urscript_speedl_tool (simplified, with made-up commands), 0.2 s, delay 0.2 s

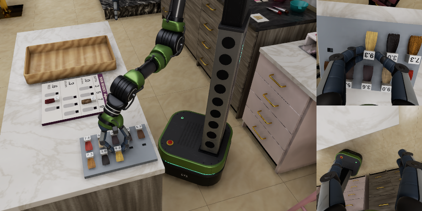R -277 747 1749, -2 100 0, -10 0 99, 126, tips 0 -75 146, 12 74 147, -12 74 147. L -157 811 672, 14 95 -27, -95 6 -30, 24, tips 0 20 146, 12 -20 147, -12 -21 146. Base. Camera 845, 0 67 75, 100 0 0

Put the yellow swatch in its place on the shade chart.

right: speedl(in_tool([0.000, 0.000, 0.000, 0.00, 0.00, 0.00]), a=5)
right: rq_move(0)
right: set_thumb([0.000, 0.000, 0.000])
right: set_index([0.000, 0.000, 0.000])
right: set_middle([0.000, 0.000, 0.000])
left: speedl(in_tool([0.017, 0.000, -0.049, 0.00, 0.00, 0.00]), a=5)
left: rq_move(242)
left: set_thumb([0.000, 0.005, 0.005])
left: set_index([0.000, 0.006, 0.003])
left: set_middle([0.000, 0.000, 0.000])
set_base([0.000, 0.000, 0.00])
